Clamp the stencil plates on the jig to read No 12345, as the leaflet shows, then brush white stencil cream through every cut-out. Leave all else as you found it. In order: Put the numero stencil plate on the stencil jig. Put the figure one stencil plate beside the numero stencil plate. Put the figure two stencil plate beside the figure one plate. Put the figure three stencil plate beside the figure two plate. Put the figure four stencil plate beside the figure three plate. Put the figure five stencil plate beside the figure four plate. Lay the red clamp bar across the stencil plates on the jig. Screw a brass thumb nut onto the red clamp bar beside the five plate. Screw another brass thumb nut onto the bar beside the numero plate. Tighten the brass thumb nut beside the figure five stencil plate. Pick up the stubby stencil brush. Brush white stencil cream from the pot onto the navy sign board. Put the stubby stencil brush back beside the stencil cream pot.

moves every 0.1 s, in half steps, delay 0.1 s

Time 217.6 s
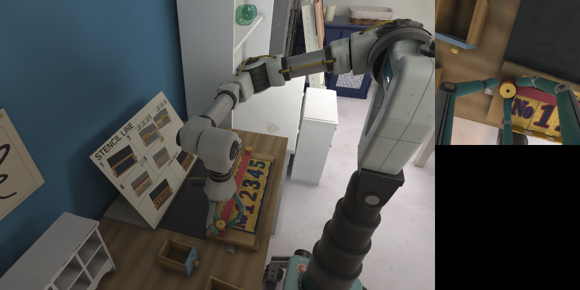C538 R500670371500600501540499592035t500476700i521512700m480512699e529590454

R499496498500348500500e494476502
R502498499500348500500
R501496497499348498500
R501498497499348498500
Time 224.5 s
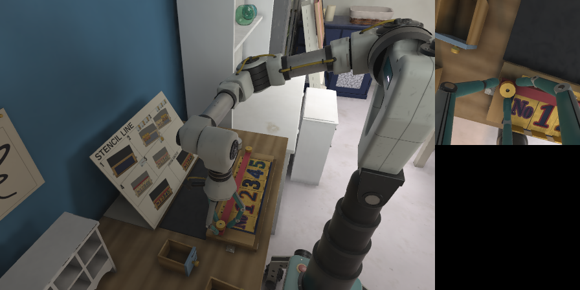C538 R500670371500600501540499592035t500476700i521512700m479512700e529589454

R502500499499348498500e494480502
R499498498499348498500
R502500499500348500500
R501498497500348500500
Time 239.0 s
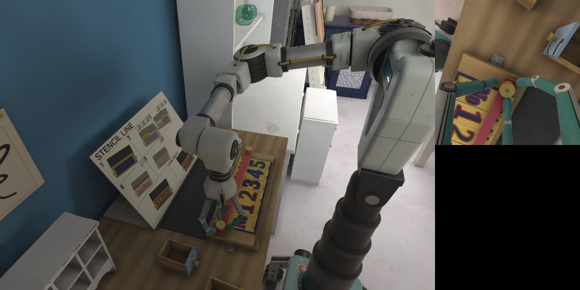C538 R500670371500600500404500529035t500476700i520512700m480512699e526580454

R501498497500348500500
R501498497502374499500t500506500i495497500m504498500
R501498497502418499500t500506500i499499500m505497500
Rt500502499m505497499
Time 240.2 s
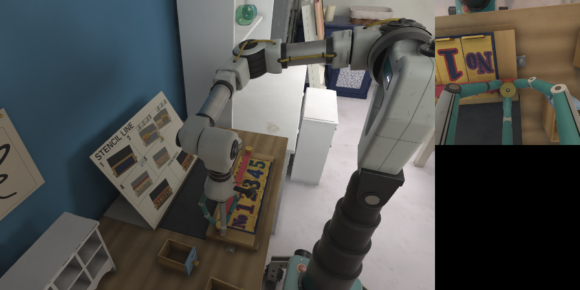C538 R500670372500600500417500444021t500483699i515509699m485508699e526577454

R500498496500642500500i482489493m516492494
R500498496501648502500t500515495i481489492m518492493
R500498496501650502500t500516494i479487491m520491492
R500498496501650502500t500517494i478487491m521490492
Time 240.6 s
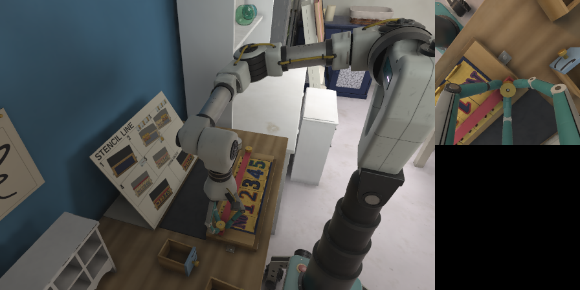C538 R500670371500600500402500518021t500483699i515509699m486508699e526580454

R499498498500650500500
R499498498500650500500
R499498498500650500500
R499498498501650502500
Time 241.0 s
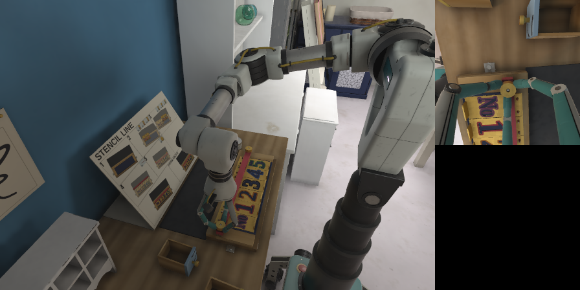C538 R500670371501600500447500585021t500484699i515509699m485508699e527583454

R499496498501650502500e510530503
R499496498501650502500
R500498500500650500500
R500498500500650500500
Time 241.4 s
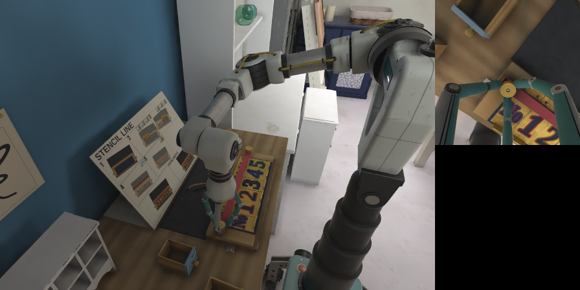C538 R500670371500600500527500596021t500484699i515509699m486508699e529588455

R500498500502650499500
R502498499503650501500
R502498499503650501500
R502498499501650502500t500516495m522491492
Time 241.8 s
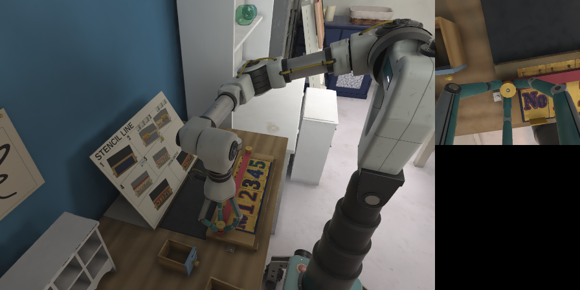C538 R500671371500600500589500545021t500484699i515509699m486508699e530592455

R502498499500650500500
R502496499500650500500e518542496
R502498499500648500500
R504498499500648500500
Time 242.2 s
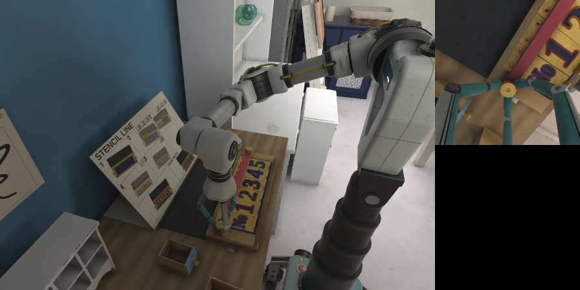C538 R500671371500600500593500464021t500484699i515509699m486509699e532598454

R504498499503650501500
R504498499502650499500i477489491m520490492
R503496497502642499500
R503496497500604500500i474492491m518486492
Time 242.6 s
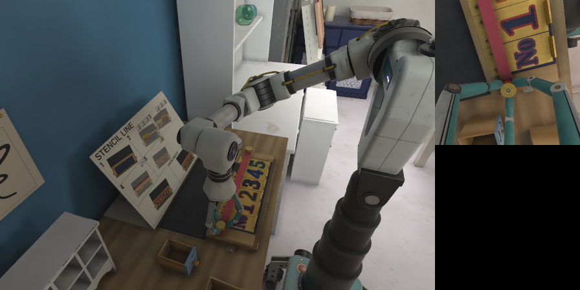C538 R500671372501600500537500407021t500484699i517506699m488512699e535605453

Ri473496491m516482492
hold
Rt501515495i473498490m515480491
R502498495501502502500t501515495i472499490
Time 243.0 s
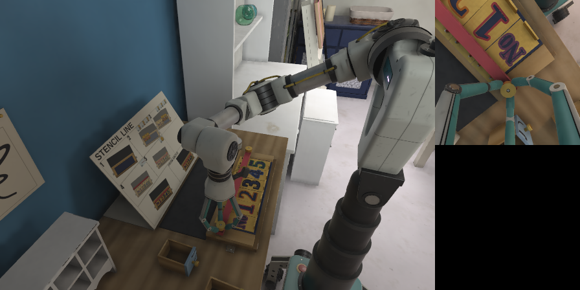C538 R500671372501600500503500400020t500485699i517505699m488513699e537609452

hold
Rt501515495i472499491m516480491
hold
R500496496500518500500
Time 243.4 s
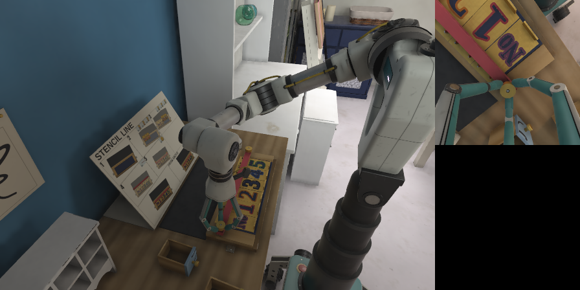C538 R500671372500600501502501400020t500484699i515506699m486511699e537609452

R500496496500550500500t501515495i472499491m517480491
R499498496500562500500
R499498496500548500500
R499498496500526500500t501515495i472500491m516479491
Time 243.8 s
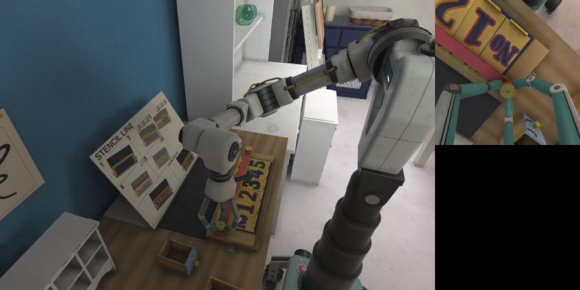C538 R500671371500600501480501402020t500484699i515507699m486511699e538610451

hold
hold
Rt501515496m516478491
Rt501511497i479499494m514486494
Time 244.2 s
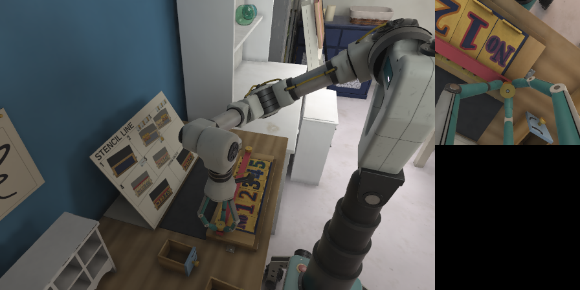C538 R500671371500600500474501404020t500484699i515507699m486511699e538611450

Rt500504499i493500498m504494498
Rt500500499i500501500m500501500
Rt500499500i501501500m499501500
Rt500499500i501502500m498501500
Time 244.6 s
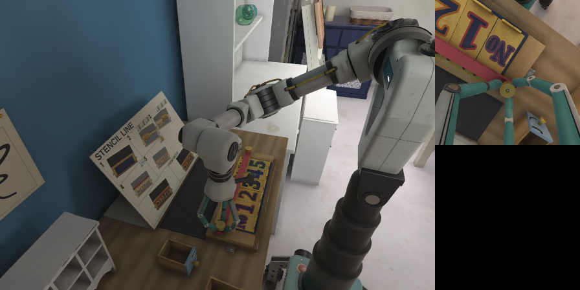C538 R500670371500600500473501404023t500482699i517506699m485512699e538611450

Rt500499500i501502500m497500500
Rt500496500i503504500m496501500
Rt500495500i503504500m496500500
hold
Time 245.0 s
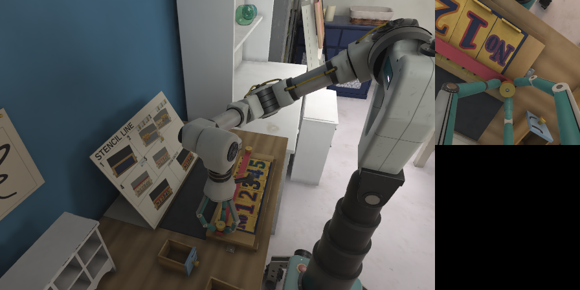C538 R500670371500600500473500404031t500479699i519510699m482513699e538611450

hold
R502498499500492500500
R502498499500456500500
R501498497500412500500
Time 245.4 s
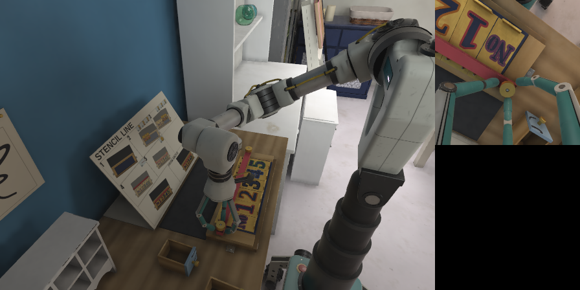C538 R500670371500600500475500403035t500476700i521511700m480512699e538611450

R501498497500378500500
R501498497500364500500
R501498497500358500500
R501498497500358500500
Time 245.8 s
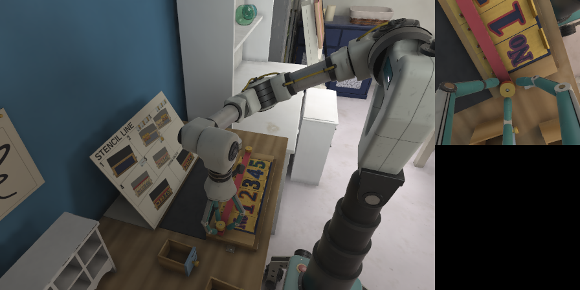C538 R500670371500600500538500407035t500476700i521511700m480512699e536606452

R501498497500356500500
R501498497500356500500t500503500i497499500m502498500e486466507
R501498497501356497500t500505500i495498500m504497500
R501498497501364497500t500505500m504497500
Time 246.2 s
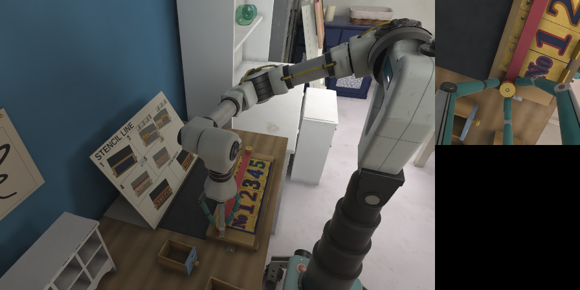C538 R500670371500600500593500462032t500478699i519511700m481511699e533599454

R499498498500400500500t500505500i496498500m504497500
Rt500501500i496497500m504498500
R502500499500478500500t500501500i499499500m501500500
Rt500507498i492494497m509496497
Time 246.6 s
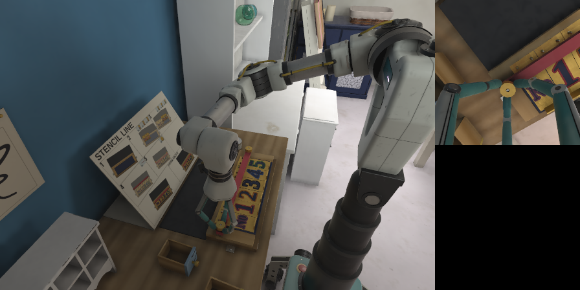C538 R500670371500600500599500514024t500481700i516510700m483508700e531595454

Rt500514495i485490493m517492493
Rt500517494i480487491m523490491
R501498497500522500500
R501498497500558500500
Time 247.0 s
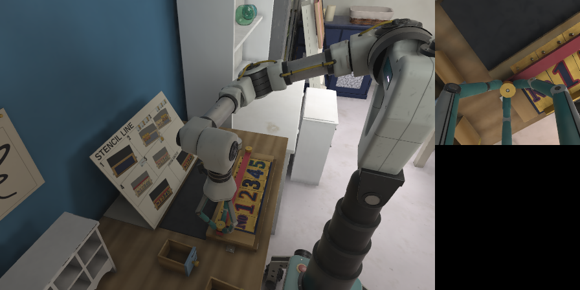C538 R500670371500600501599500515021t500484699i514509699m485507699e531595454

R502498499500572500500
R502498499500556500500i479489492m520489492
Ri477492491m517487492
Ri476493491m517485492
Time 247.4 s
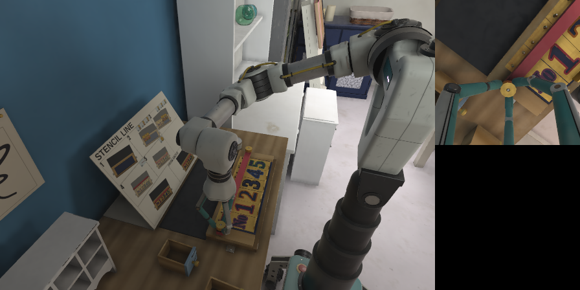C538 R500670371500600500599500483021t500483699i517506699m488511699e532597454

hold
Ri476495492m516483492
R502498499500508500500
R502498499501540502500i475496492
R502498499501572502500
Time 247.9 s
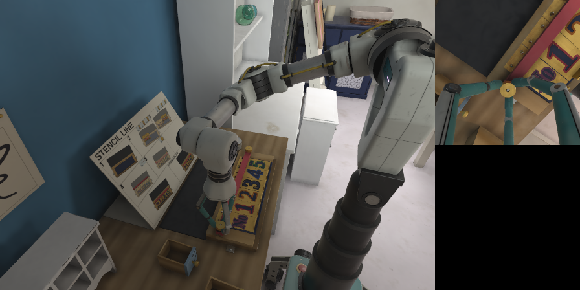C538 R500670371500600500598500481021t500484699i516506699m487510699e532597454

R503498497500568500500i475498492m516481492
R501498497500544500500i475500492m515479492
Ri473503492m513476491
hold
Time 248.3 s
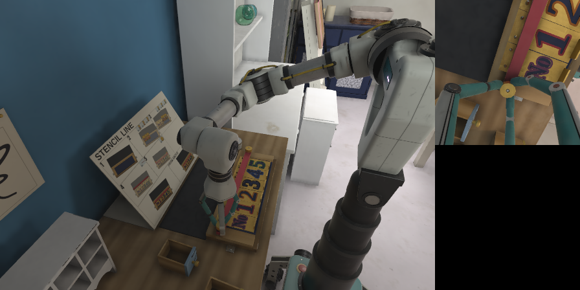C538 R500671371500600500587500451020t500484699i516503699m488513699e533600454

Ri473504492m512475491
hold
Rt500507498i488499497m508490497
Rt500501500i500499500m501500500
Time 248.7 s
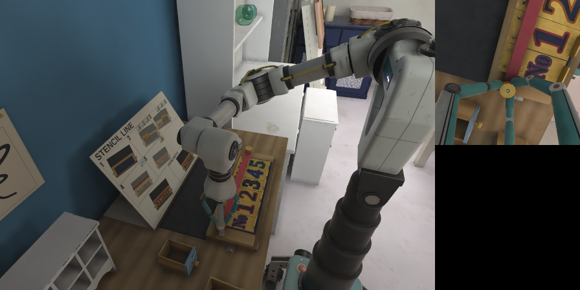C538 R500671372500600500586500449020t500484699i516504699m487512699e533600454

Rt500499500i501500500m500501500
Rt500499500i501502500m498500500
Rt500498500i501502500m497500500
Rt500498500i501503500m497500500
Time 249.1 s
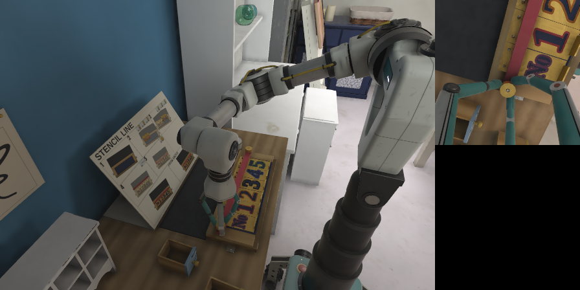C538 R500670371500600500586500448025t500482699i519504699m486514699e533600454

Rt500496500i503503500m497501500
R501498497t500498500i502502500
Rt500498500i501503500m497500500
Rt500499500i500504500m497498500
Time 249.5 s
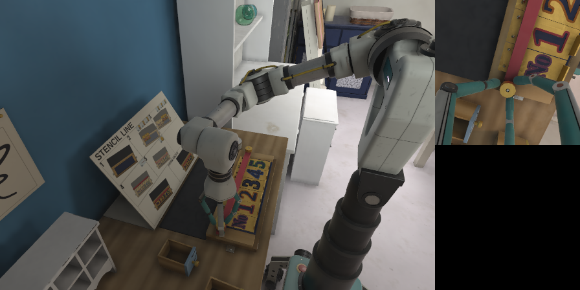C538 R500670371500600500586500448031t500478699i521507699m483515699e533600454

R501488497t500498500i500504500m497498500
R501468497
R503450501500496500500m499499500
R505440509500486500500i500501500
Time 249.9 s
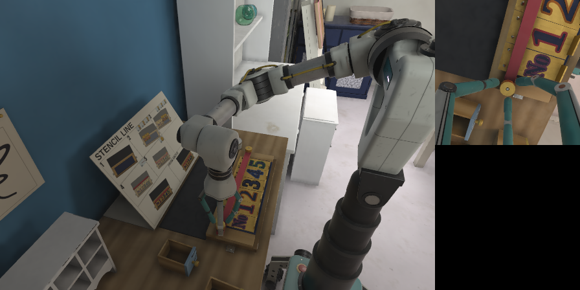C538 R500668371500600500586500448034t500477699i521511699m480513699e533599454

R509448524500468500500
R516466543502444499500
R521484563502420499500
R526494578500400500500
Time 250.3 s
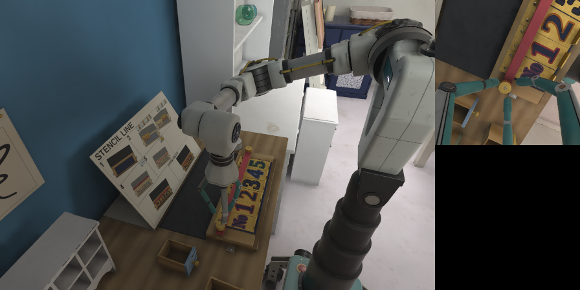C538 R502661376500600500594500466035t500476699i521512699m480512699e532594458

R529496591500384500500
R535498602500372500500
R536498608500362500500
R539500611500356500500
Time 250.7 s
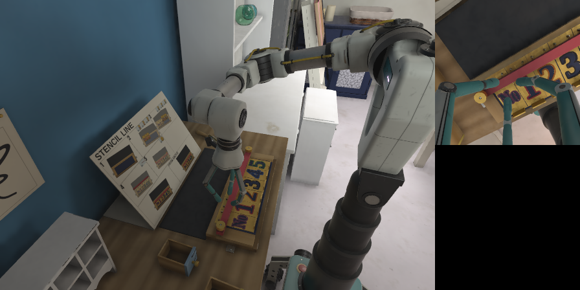C538 R506660391499600500596501529035t500476699i521512699m480512699e537589472

R538498614500352500500
R540498615500352500500
R538498616502352499500
R538498616502352499500
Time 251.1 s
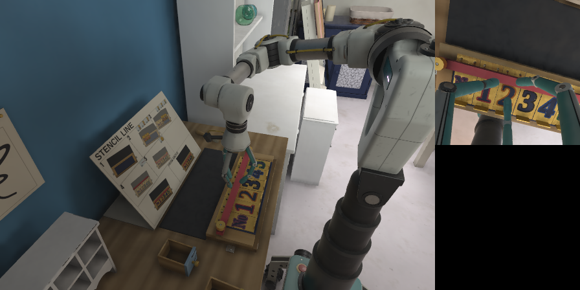C538 R512660410499600499544501590035t500476699i521512699m480512699e547583489

R538498614502352499500
R538498614502350499500
R538498614500350500500
R540498613502350499500
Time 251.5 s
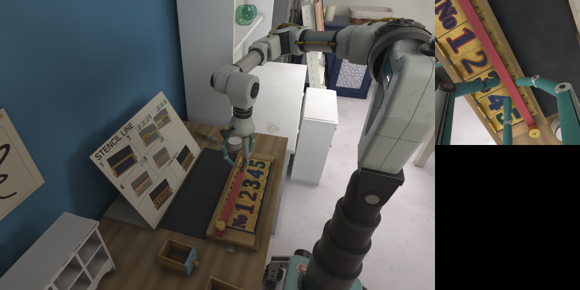C538 R518660429499600499464500593035t500476699i521512699m480512699e561577504

R538498610502356499500
R535498607502362499500
R533498596502372499500
R530498587500384500500
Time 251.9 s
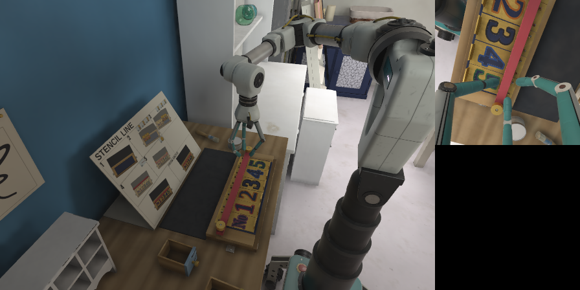C538 R524660447500600499408500540035t500476699i521512699m480512699e577572514

R525500574500400500500
R520504561502418499500
R515516546502438499500
R510534528502462499500e524502506
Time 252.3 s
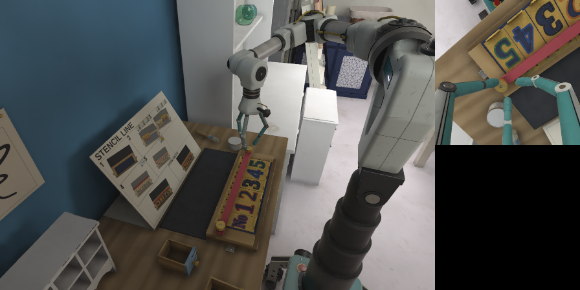C538 R528661459500600499401500487035t500476699i521512699m480512699e590569519

R507548512500480500500
R503552503
R501540497
R501524497
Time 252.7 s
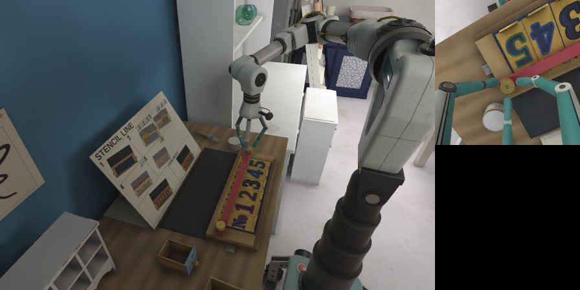C538 R529668462500600499403500474035t500476699i521512699m480512699e592570519

Rt500504500i496498500m504497500
hold
Rt500504500i496498500m504498500
Rt500504500i496498500m504498500
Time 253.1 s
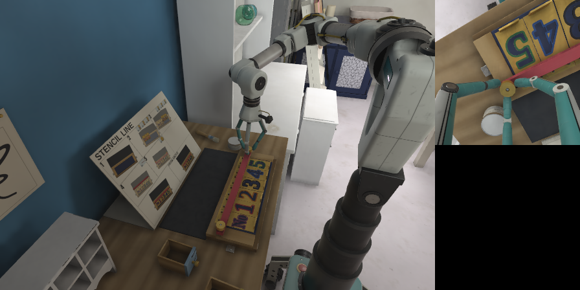C538 R529671462500600499403500474027t500480699i517510699m483509699e592572519

Ri496498500m504498500
Rt500499500i501500500m504498500
Rt500505498i493496497m507496497
Rt500512496i485491494m514492494
hold
hold
Rm513493495
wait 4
R500496496
hold
hold
R500496496502544499500
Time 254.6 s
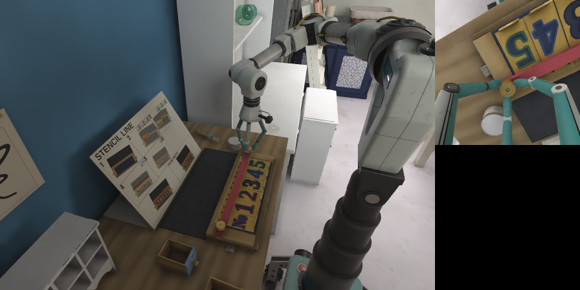C538 R529671462500600499403500474021t500482699i516509699m486508699e592572519

R500496496502588499500
R500496496502626499500t500511497i485491495m514492495
R500496496500640500500t500513496i483490494m516491494
R500496496500644500500t500515495i480489492m519490492e511508502
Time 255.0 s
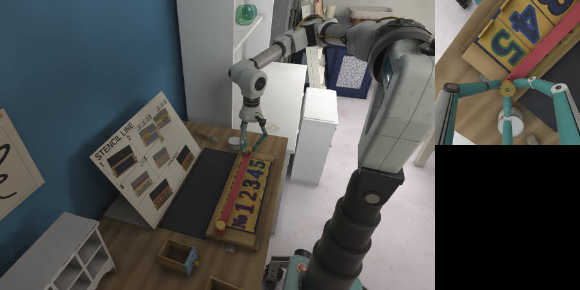C538 R529671462501600500402501519021t500482699i516508699m486508699e592573519

R500496496500644500500t500516495m520489492
R499496496500644500500i480489492
R499496496500646500500t500515495
R499496496500646500500
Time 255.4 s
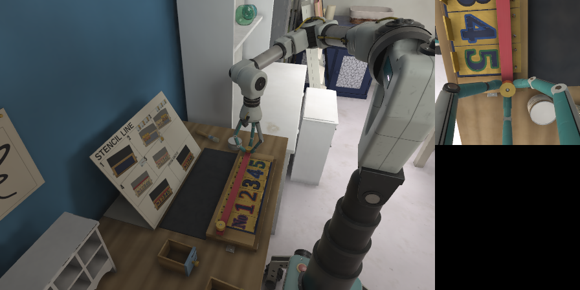C538 R530671462501600499445501583021t500483698i515509699m486508699e593575519

R497496497502646499500
R497496497502646499500e509508501
R497496497503646501500
R497494499503646501500
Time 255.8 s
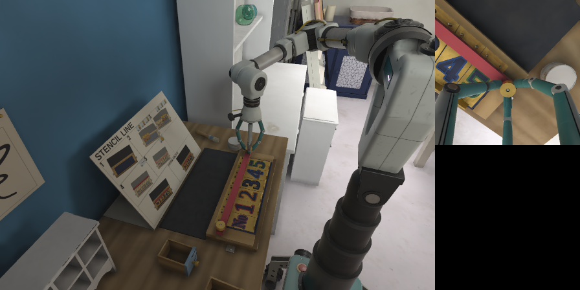C538 R530671462501600499522500598021t500483698i515509699m486508699e593577519

R497496499503646501500
R497496499500646500500
R497496499500646500500e511506502
R498496501500646500500
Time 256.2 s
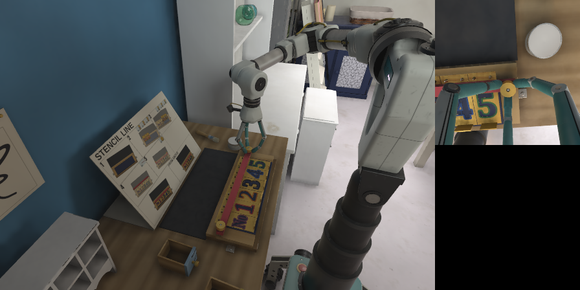C538 R529671461501600499585500552021t500483698i516508699m487509699e594580518

R498496501502646499500
R498496501502646499500i478490492m517486492
R499496503502646499500
R501496502502646499500
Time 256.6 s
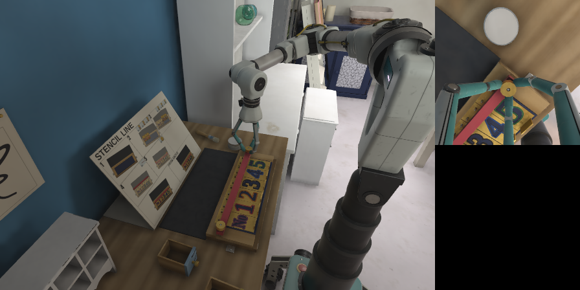C538 R529671461501600499597499476021t500483698i517508699m488509699e595581518

R501496502502646499500i476492492m516485492
R503496501502646499500e511508500
R503496501502646499500
R502496499500646500500i474496492m514480492
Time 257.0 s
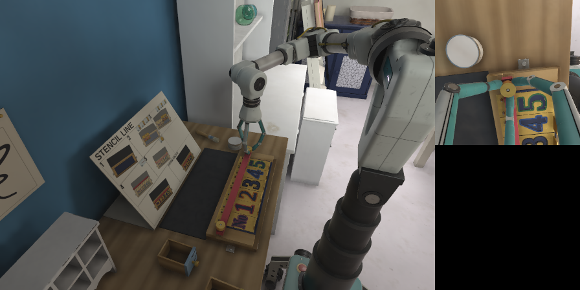C538 R529671462501600500550499413021t500484698i517504699m490513699e596584518

R501496497500638500500t501513496i474501492m512476492
R501496497500600500500t501513496i473504492m510473491
R500496496500558500500t501513496i472506491m509472491
hold
